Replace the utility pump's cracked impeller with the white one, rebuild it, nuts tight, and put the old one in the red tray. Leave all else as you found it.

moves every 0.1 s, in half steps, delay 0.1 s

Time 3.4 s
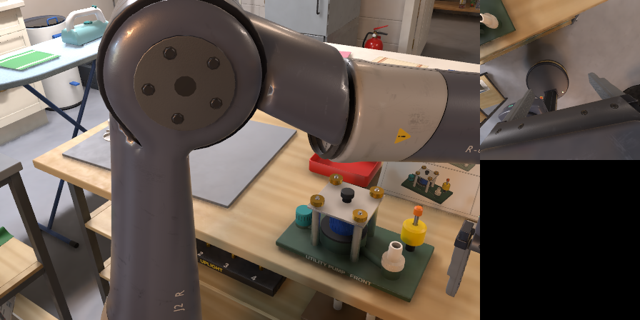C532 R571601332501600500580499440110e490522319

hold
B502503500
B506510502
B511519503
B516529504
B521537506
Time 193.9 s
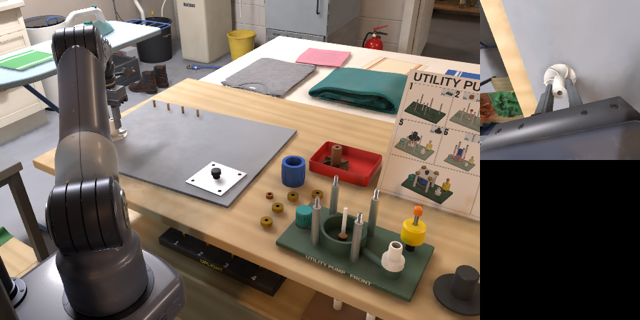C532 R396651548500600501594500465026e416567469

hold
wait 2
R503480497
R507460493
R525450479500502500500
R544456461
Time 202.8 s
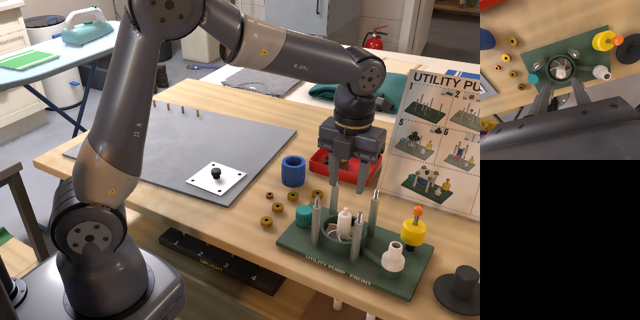C532 R546623426501600500583499444040e473529403

R441502570
R434514581
R431524584
R431536581
R435550576501500501500
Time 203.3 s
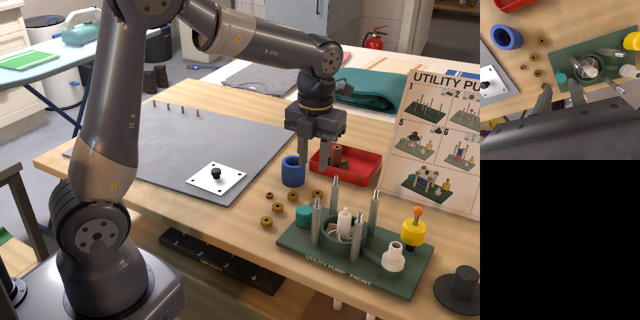C532 R531624445502600500583498444034e465527408

R441560570
R443568570
R451570559
R461572546
R474564528
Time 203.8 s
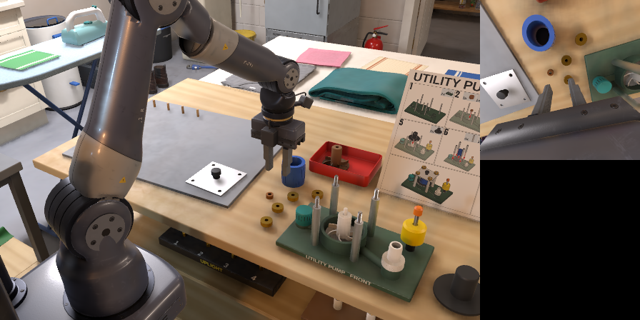C532 R515641464501600500583499444034e465530419

R489550512
R499528501
R500512500
R499502499
hold
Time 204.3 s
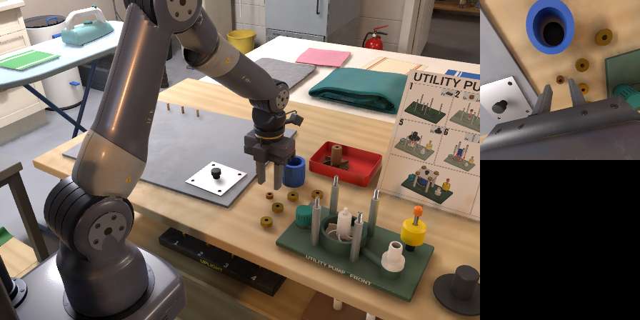C532 R512652468501600500583499444034e469534426

hold
hold
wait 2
R501520499
R501540499
R501542499
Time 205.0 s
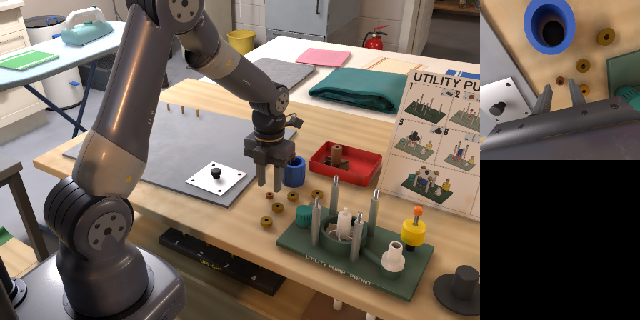C532 R512655468501600500583499444034e470534426

R500532497
R500516497
hold
hold
R499500499500500500466
hold
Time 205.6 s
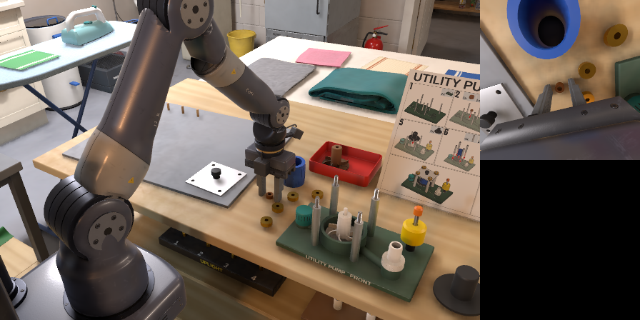C532 R512661468501600500583500444034e473538429

hold
hold
hold
hold
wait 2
R501482499
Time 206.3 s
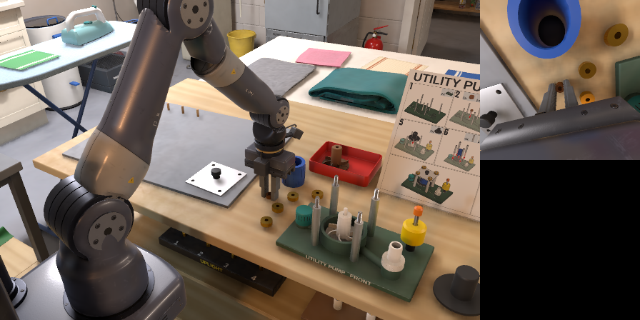C532 R512661468501600500583500444017e473538429

R504462496
R515436481
R527420465
R542412449
R548416439
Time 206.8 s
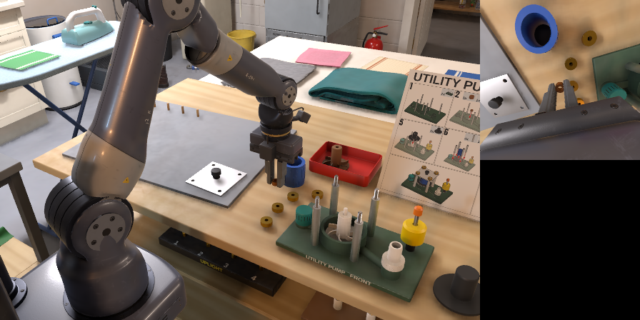C532 R516646463501600501583500444017e469532422

R554416433
R555420434
R559430427
R563442420
R567460418
